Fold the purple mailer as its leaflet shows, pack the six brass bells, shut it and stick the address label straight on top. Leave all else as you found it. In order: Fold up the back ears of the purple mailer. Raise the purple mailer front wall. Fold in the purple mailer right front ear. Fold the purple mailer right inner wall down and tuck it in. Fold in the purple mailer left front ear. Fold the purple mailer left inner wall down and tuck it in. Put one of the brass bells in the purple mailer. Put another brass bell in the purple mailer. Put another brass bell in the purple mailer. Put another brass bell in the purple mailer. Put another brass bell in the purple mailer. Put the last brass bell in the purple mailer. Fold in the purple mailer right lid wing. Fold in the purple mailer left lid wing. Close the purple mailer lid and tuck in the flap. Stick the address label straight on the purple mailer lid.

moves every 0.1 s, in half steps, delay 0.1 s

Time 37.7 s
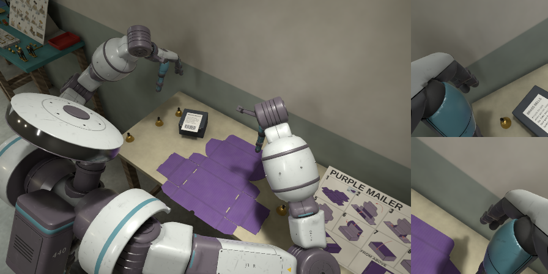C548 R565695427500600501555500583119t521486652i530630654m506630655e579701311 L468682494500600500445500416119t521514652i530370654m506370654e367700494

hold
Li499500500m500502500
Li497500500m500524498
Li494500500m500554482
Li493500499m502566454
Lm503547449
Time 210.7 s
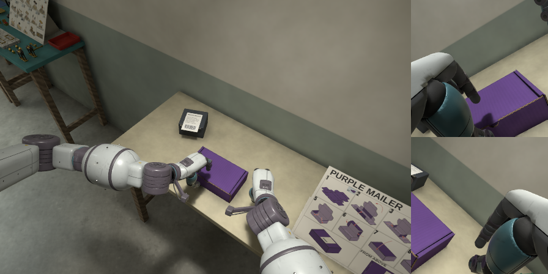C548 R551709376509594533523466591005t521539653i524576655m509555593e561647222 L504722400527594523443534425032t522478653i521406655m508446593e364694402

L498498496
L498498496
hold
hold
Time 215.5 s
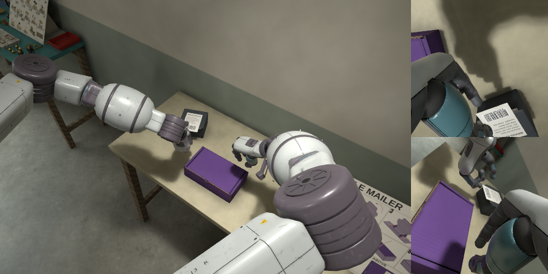C548 R544713411509597521429492569005t521539653i524576655m509555593e546592297 L486721456521534592490408537020t522470653i523414655m509446593e375633426

hold
L502500500500500500500
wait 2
R498500500
hold
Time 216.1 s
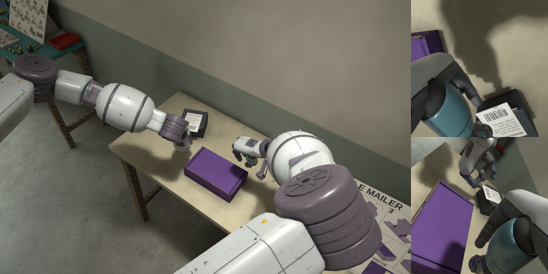C548 R544713411509597521429492570005t521539653i524576655m509555593e546592297 L487721456521534592490408537020t522470653i523414655m509446593e375633426

hold
L500504502t500499500
L501522514t500496500i500503500e508504500
R500500500 L501542528t500495500i500504500
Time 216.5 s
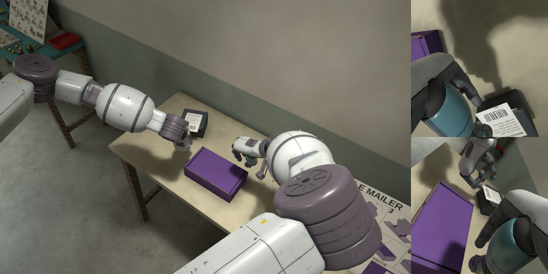C548 R544713411509597521429492569005t521539653i524576655m509555593e546592297 L487722457521534592490408537019t522470653i523414655m509446593e376633426

L504544536t500495500
L506534536t500496500i500504500
L508520534t499496500i500504500
L506516530t499496500i500504500
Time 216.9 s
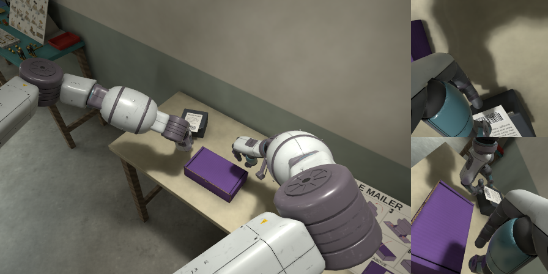C548 R544713411509597521429492570005t521539653i524576655m509555593e546592297 L488730465520534592490408537010t522463653i523420655m509446593e378637425

L503508518t500496500i501504500
L500502508t500495500i500504500
Lt500495500i500504500
Lt500495500i500504500
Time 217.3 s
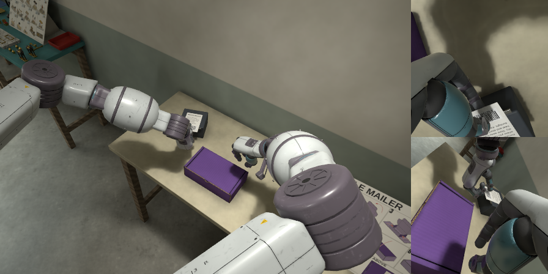C548 R544713411509597521429492569005t521539653i524576655m509555593e546592297 L488731467521534592490408537003t521458653i524424655m509446593e379638425

Lt500495500i501504500
Lt500495500i501504500
Lt500495500i501504500
Lt500495500i500504500
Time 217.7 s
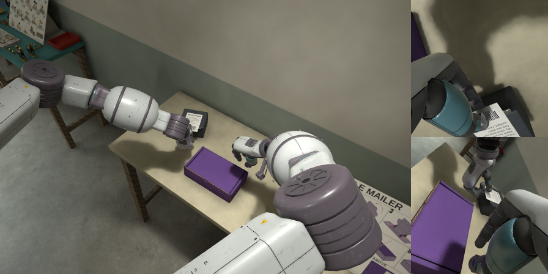C548 R544713411509597521429492569005t521539653i524576655m509555593e546592297 L488731467521534592490408537000t522452653i525429655m508446593e379638425

Li500504500
Li500505500
Lt500496499i500503499m500500499
Lt501490497i501507497m500500497
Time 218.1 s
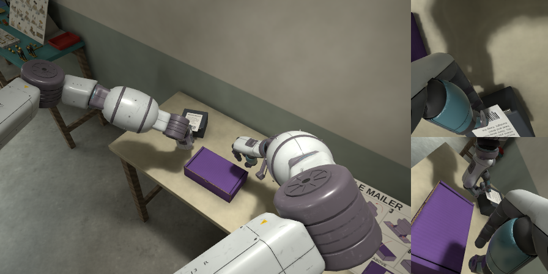C548 R544713411509597521429492569005t521539653i524576655m509555593e546592297 L488731467521534592490408537000t521451654i524432656m508446593e379638425

Lt501484494i502511495m500501496
R500500500 L500500500i502513495m500500496
L500488496i502514495m500500496
L500476492m500500496
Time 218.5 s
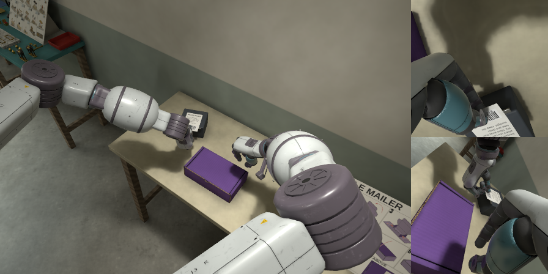C548 R544713411509597521429492569005t521539653i524576655m509555593e546592297 L488731467521534592490408537000t521448653i525432655m509446589e379638425

L497470490m500500496
L498466492t502486495m500500496
L497456490m500500496
L499444488m500500496e490466505
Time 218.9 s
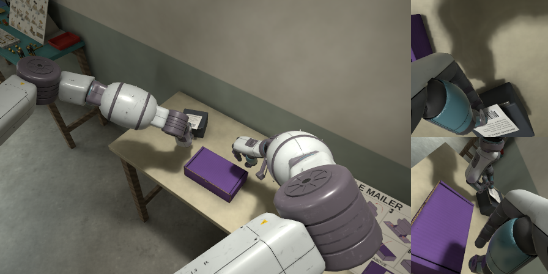C548 R544713411509597521429492569005t521539653i524576655m509555593e546592297 L488724466521534592490408537000t521448653i525432655m509446584e377635425

L497432486e488458505
L495428484m500499498
L495424482
L497430484m500498498
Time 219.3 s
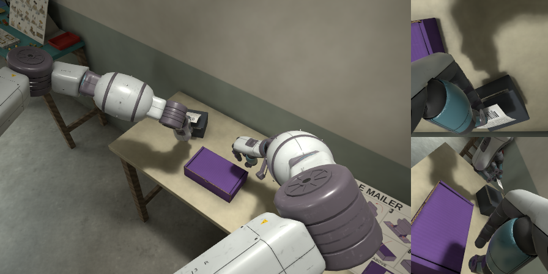C548 R544713411509597521429492569005t521539653i524576655m509555593e546592297 L487708462521534592490408537000t521448653i525432655m509445580e373626427

L498456492
hold
hold
hold
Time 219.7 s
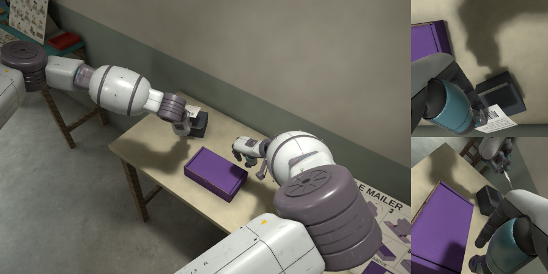C548 R544713411509597521429492569005t521539653i524576655m509555593e546592297 L487702461521535592490408537000t521448653i525433655m509444578e372623427

hold
L500498498
hold
hold
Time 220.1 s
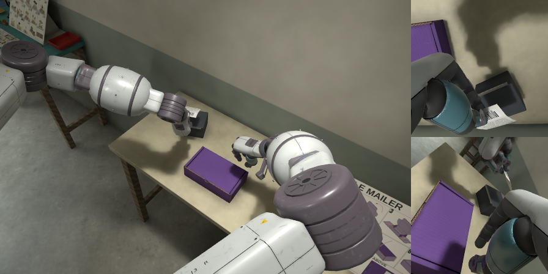C548 R544713411509597521429492569005t521539653i524576655m509555593e546592297 L487702461521534592490408537000t521448653i525433655m509444578e372623427

L502500500
hold
L500500500
hold
L509502478502504500500
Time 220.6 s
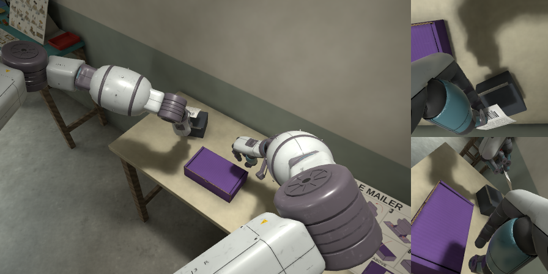C548 R544713411509597521429492570005t521539653i524576655m509555593e546592297 L487702461521534592490408537000t521448653i525433655m509444578e372623427

L527510440504512500500e524500499
L543516410504518500500
L549514399504518500500
L547514399506520500500
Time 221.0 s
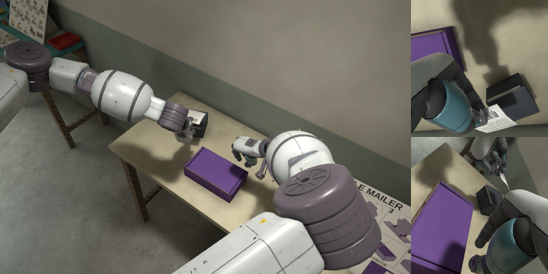C548 R544713411509597521429492569005t521539653i524576655m509555593e546592297 L493704447529532590493407536000t521448653i525433655m509444578e378624426

L545516401506520500500e548510491
L545516403504520498500e550510491
L547514403502520498500e552512489
L545520401502520498500e552518489
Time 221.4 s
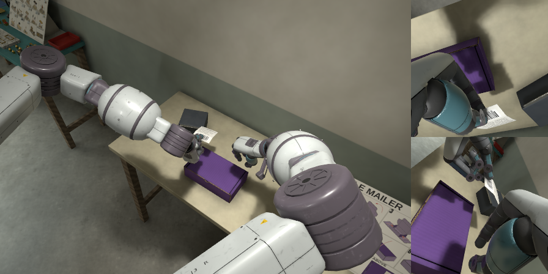C548 R544713411509597521429492569005t521539653i524576655m509555593e546592297 L502706429540529587497406533000t521448653i525433655m509444578e386626425

L547514403504520498500e553516487
L541526414502518498500e551522485
L532544430502516498500
L520560455500510498500
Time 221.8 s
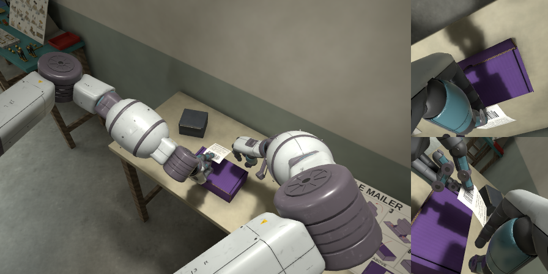C548 R544713411509597521429492570005t521539653i524576655m509555593e546592297 L512711409552527581500405531000t521448653i525433655m509444578e397630422

L509568479
L502562498500502498500
L498550502
L498532500
